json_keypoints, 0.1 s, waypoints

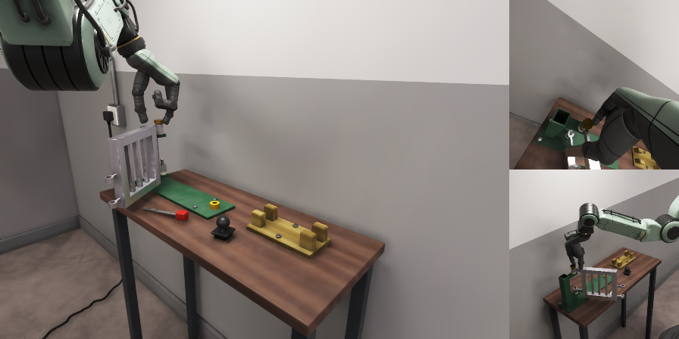R 533 429 920, -13 5 -99, 95 -28 -14, 22, tips 19 28 149, 20 85 150, 8 53 90, -13 48 79. Camera 58 -261 1043, 76 57 -31, 61 -79 2
{"arm": {"points": [548.7, 424.0, 1038.7, 512.7, 435.3, 922.9, 552.6, 423.7, 916.9], "thumb": [19.4, 28.0, 148.8], "index": [19.9, 85.5, 150.2], "middle": [7.9, 52.7, 89.5], "ring": [-13.3, 48.5, 79.2]}}

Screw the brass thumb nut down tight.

{"arm": {"points": [525.8, 425.0, 1039.3, 490.1, 436.1, 923.3, 529.9, 424.1, 917.5], "thumb": [19.2, 28.1, 148.8], "index": [20.0, 83.8, 150.1], "middle": [7.9, 52.8, 89.7], "ring": [-13.3, 49.3, 78.7]}}
